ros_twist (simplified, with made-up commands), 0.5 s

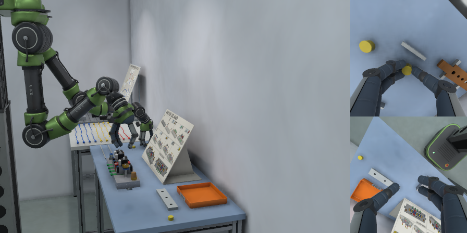R 398 -359 1041, 0 0 -100, -70 71 0, 35, tips 0 -26 146, 12 26 146, -12 26 147. L 652 373 816, 1 0 -100, 86 50 1, 10, tips 0 13 144, 12 -13 146, -12 -14 146. Base. Camera 174 -1782 1453, 29 94 -21, 96 -29 0

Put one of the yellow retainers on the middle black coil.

right_twist: {linear: {x: 0.000, y: 0.000, z: 0.000}, angular: {x: 0.00, y: 0.00, z: 0.00}}
right_gripper: {position: 0.035}
right_thumb: {thumb_x: 0.000, thumb_y: 0.000, thumb_z: 0.000}
right_index: {index_x: 0.000, index_y: 0.000, index_z: 0.000}
right_middle: {middle_x: 0.000, middle_y: 0.000, middle_z: 0.000}
left_twist: {linear: {x: -0.020, y: -0.034, z: 0.126}, angular: {x: 0.00, y: 0.00, z: -0.03}}
left_gripper: {position: 0.000}
left_thumb: {thumb_x: 0.000, thumb_y: 0.000, thumb_z: 0.000}
left_index: {index_x: 0.000, index_y: 0.000, index_z: 0.000}
left_middle: {middle_x: 0.000, middle_y: 0.002, middle_z: 0.000}
cmd_vel: {linear: {x: 0.000, y: 0.000}, angular: {z: 0.000}}
